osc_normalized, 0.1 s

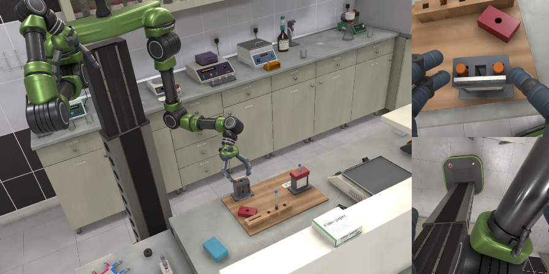R 250 -230 1628, 6 0 -100, 2 -100 0, 126, tips 0 -75 146, 12 74 147, -12 74 147. L 521 235 1039, 71 -16 -69, -38 -91 -18, 63, tips 0 39 146, 12 -45 147, -12 -39 148. Base. Camera 1487 -518 1995, -73 46 -51, 59 79 -13

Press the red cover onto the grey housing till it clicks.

[0.000, 0.000, 0.000, 0.000, 0.000, 0.000, -1.00, 0.000, 0.000, 0.000, 0.000, 0.000, 0.000, 0.000, 0.000, 0.000, 0.008, -0.005, 0.042, -0.011, 0.016, 0.014, -0.05, 0.000, 0.000, 0.000, 0.000, 0.010, 0.000, 0.000, 0.000, 0.000, 0.000, 0.000, 0.000]
